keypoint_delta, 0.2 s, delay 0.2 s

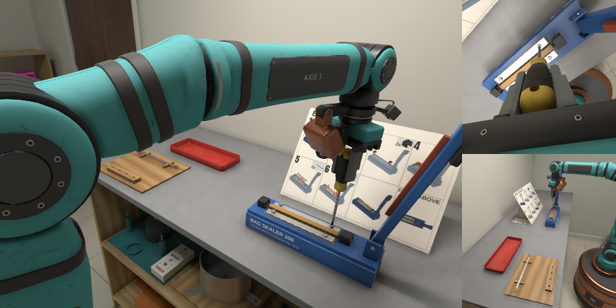R 255 296 555, 1 100 1, 42 1 -91, 31. Base. Camera 518, 1 42 91, 100 -2 0

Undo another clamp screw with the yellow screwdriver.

R499496501528500471474500525 B500500500
